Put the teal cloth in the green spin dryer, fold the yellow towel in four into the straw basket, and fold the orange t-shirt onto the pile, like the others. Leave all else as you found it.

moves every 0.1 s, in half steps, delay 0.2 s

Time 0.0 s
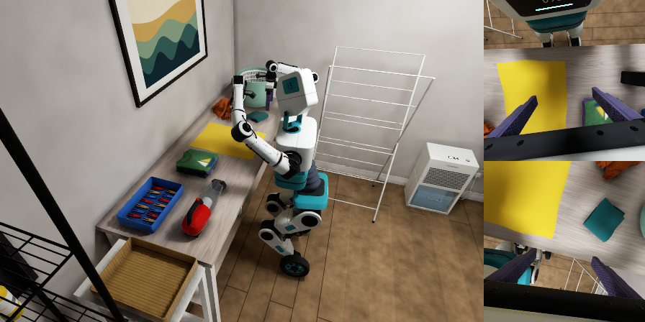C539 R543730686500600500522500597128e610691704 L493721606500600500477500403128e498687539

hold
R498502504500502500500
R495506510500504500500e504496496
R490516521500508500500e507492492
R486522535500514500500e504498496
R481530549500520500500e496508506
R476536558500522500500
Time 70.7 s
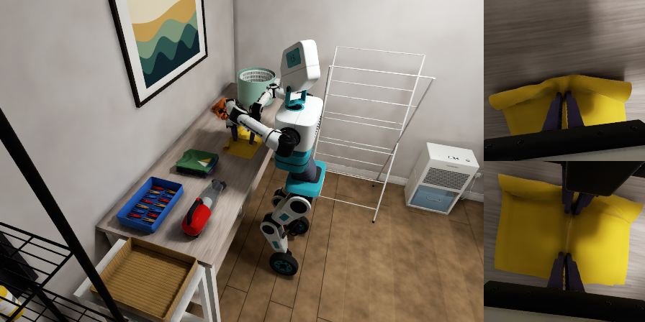C539 R512777642489599504533500594005e550714708 L486777651511599496533500594010e492691582

hold
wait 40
R500502500500500500512 L500502500500500500512
hold
hold
hold
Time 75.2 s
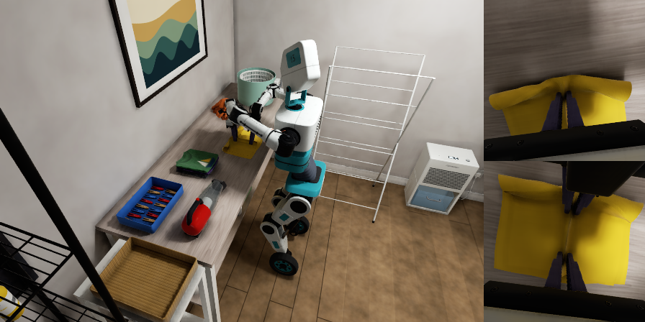C539 R512777642489599504533500594020e550714708 L487777651511599496533500594016e492690582

R500502500500500500512 L500502500500500500512
hold
R500502500500500500512 L498502500500500500512
hold
R500502500500500500513 L500502500500500500512
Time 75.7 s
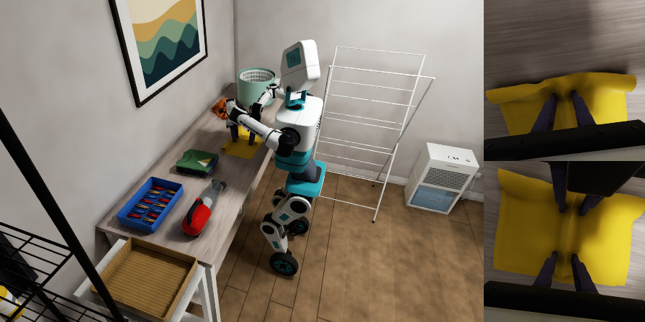C539 R512777642489599504533500594045e550714708 L487777651511599496533500594045e492690582

hold
R500502500500500500512 L498502500500500500513
hold
hold
hold
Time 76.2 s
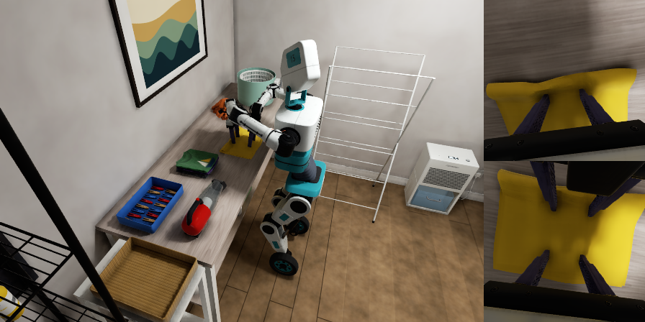C539 R512777642489599504533500594070e550714708 L487777651511599496533500594070e492690582

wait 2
R500492500 L500490498
R500480500500500500497 L500478496500500498497
R498468496 L498468494
R497464488500500500495 L497464488500500500494
R492470473500500500505 L492470473498500500504
R487480461500500500497 L487480461
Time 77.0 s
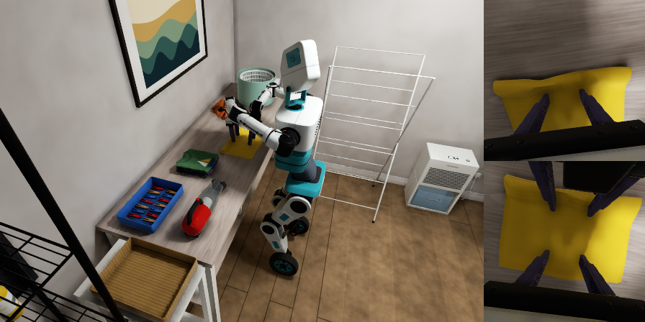C539 R512771641489599504533500594065e548711707 L486771650512599496533500594064e491687580

R487488461 L487488461
R490492469 L490490469
R493494483 L497494484500500500500
L498498496500500500503
R500500500
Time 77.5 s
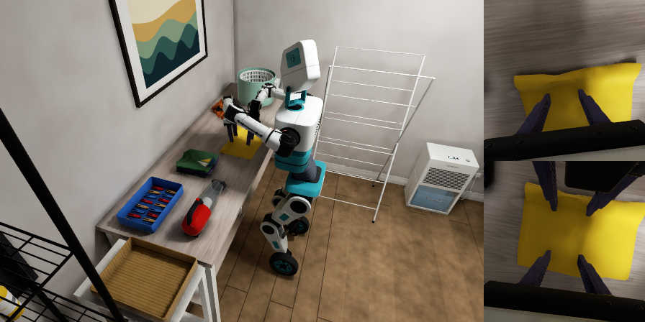C539 R509767632489599504533500594062e540709700 L484767641512599496533500594064e487682572

hold
hold
L502500500500500500503
L500500500500500500495
L500500500
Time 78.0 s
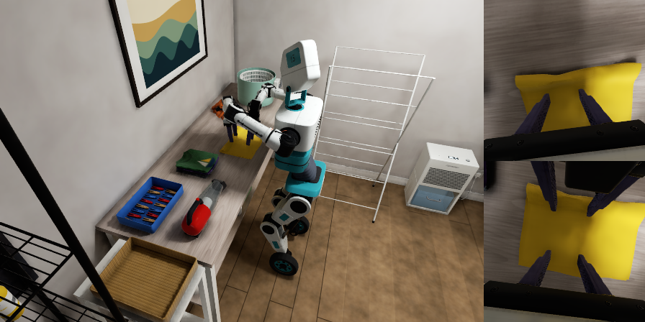C539 R509767632489599504533500594062e540709700 L484767641512599496533500594067e487682572

hold
hold
hold
R497502488 L493502487
R494502474500500498503 L486502475502500502500
R491504459500500496500 L478502464502500504503
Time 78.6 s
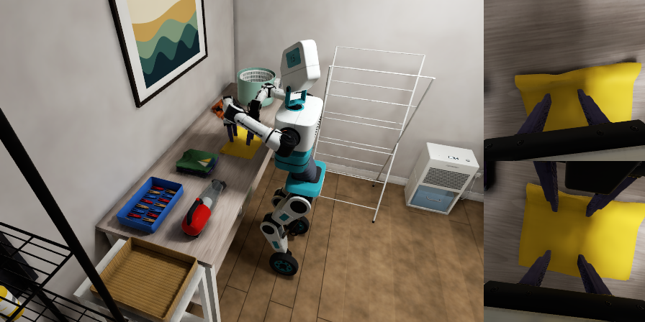C539 R509767632489599504533500594062e539709700 L484767641512599496533500594062e486682571

R491504451 L473504456502500504500
R491504449500500498500 L471504454502502502500
R490504447498502496496 L473504452502502502500
R489506449 L473506454502500502497
R491510455498500498500e475498458 L477508460502500502500
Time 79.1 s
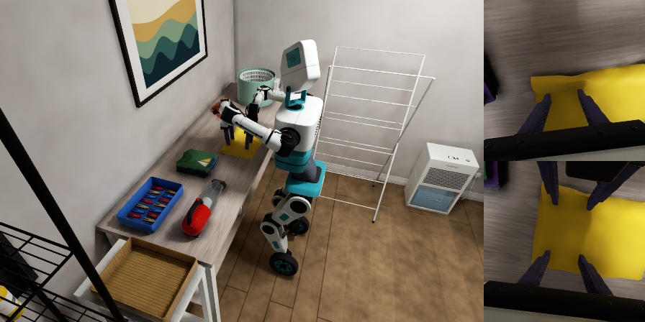C539 R507768620492600504533499594065e530710688 L477768631509600498534499594065e482678560

R494516470500500498500 L484516475
R497520486 L493520487500500502500
L498516496
R500504500
L500500500
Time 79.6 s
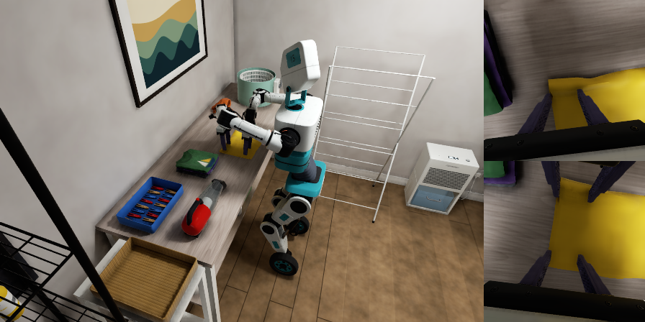C539 R505772612494600504534498594060e526711682 L473772623507600499534499594060e479679554

hold
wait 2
R500504500 L500502500
R500508500 L500506500
R500510500 L500512498
R498512498 L498514498
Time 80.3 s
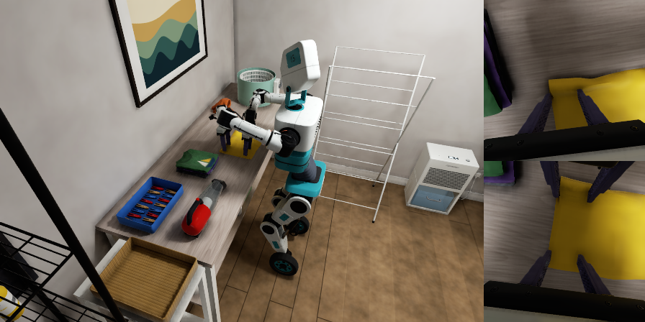C539 R505773612494600504534499594060e526712682 L473772623507600499534499594060e479679554

R498514498 L498512498
R500514498 L498512496
R500510500 L500512496
R500508498 L500510498
R500504500498500500500
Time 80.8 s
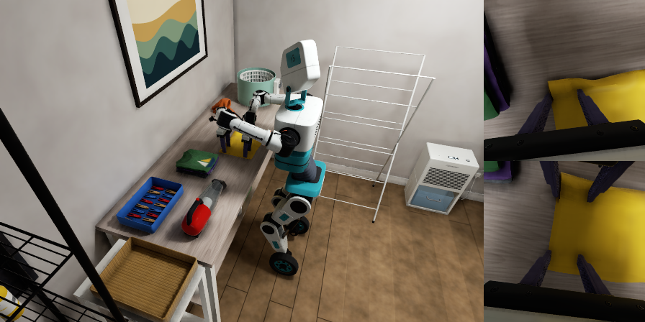C539 R505776611494600504534498594060e526714682 L472776622507600499534499594060e479681554

R500502500
hold
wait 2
R500502500 L500502500
R500506500 L500504500
L500506500
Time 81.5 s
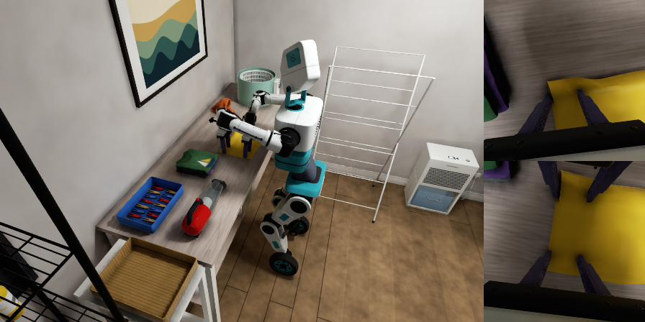C539 R505777611494600503534499594060e526714682 L472777622507600499534499594060e479681554

R500506500
L500506500500500500497
R500506500500500498493 L500506500500500500493
R502508502 L502506502
R502508504502500500490 L502506504500500498494
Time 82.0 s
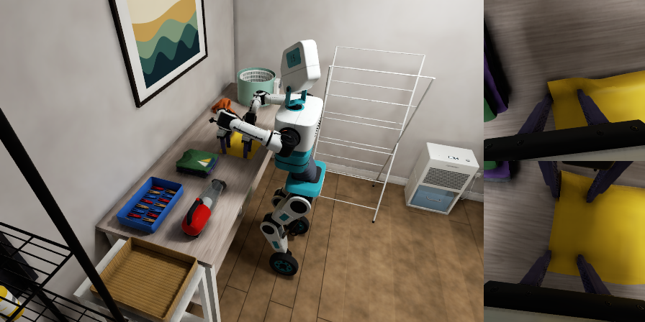C539 R505777611494600503534499594060e526714682 L472777622506600499534499594054e479681554

R504508506 L502506506
R503506508 L502506506500500500495
R503508510 L503506508
R503508510 L503506508500500498493
R503508508500498498490 L504508506
